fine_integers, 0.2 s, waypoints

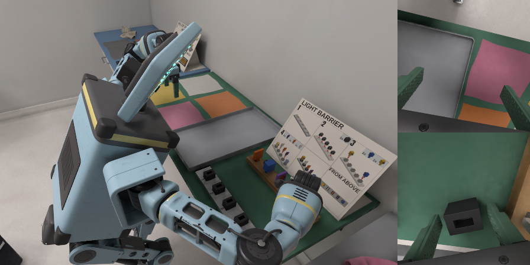R 508 -429 32, -1 -1 -100, 93 36 -2, 64. L 346 236 284, 1 0 -100, 1 100 0, 110. Base. Camera 4 -721 830, 35 70 -62, 89 -45 0
50820,-42890,3186,-17709,-25870,252,6419,34569,23593,28381,117,31339,-73,11000,0,0,0

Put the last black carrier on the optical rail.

50806,-42895,3202,-17713,-25866,252,6113,34570,23597,28379,115,31340,-74,11000,0,7,1
